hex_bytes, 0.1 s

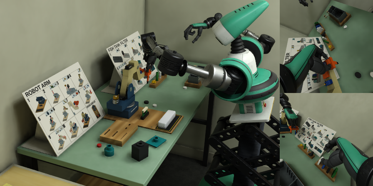R 327 677 2327, -41 85 -31, -91 -42 4, 30, tips 15 24 125, 23 69 125, 6 70 125, -10 40 66, -22 39 60. L 62 746 1973, -22 97 1, -40 -9 -91, 9, tips 15 -29 124, 16 -61 125, 7 -45 63, -10 -43 56, -22 -42 51. Base. Camera 910, 1 41 91, 100 -2 0

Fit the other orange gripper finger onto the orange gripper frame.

800800800800800800AE4800800800800800800800800800800800800800800800800800800800800800E0B7FE8118017FE7E67FF800800800800800800800800800800800800
